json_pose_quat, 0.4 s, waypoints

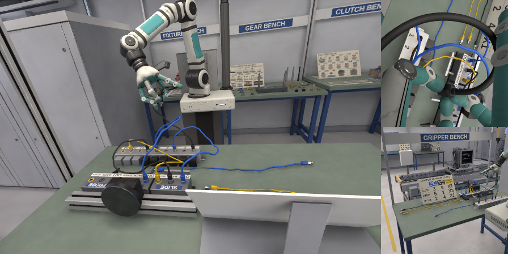R 487 -118 295, 28 45 -85, 85 -53 0, 12, tips 0 -14 132, 100 -32 140, 7 12 132, -5 13 131, -96 -32 142. Base. Camera 1152 87 473, -90 -14 -41, -10 99 -11
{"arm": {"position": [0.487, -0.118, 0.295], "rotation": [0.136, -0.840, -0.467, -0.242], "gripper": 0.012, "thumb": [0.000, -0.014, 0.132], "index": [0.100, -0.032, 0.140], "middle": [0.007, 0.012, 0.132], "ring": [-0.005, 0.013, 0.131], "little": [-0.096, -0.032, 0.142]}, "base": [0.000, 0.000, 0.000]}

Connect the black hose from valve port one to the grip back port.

{"arm": {"position": [0.575, -0.158, 0.299], "rotation": [0.094, -0.896, -0.323, -0.289], "gripper": 0.000, "thumb": [0.000, -0.003, 0.124], "index": [0.100, -0.032, 0.141], "middle": [0.003, 0.003, 0.125], "ring": [-0.003, 0.004, 0.125], "little": [-0.101, -0.032, 0.140]}}
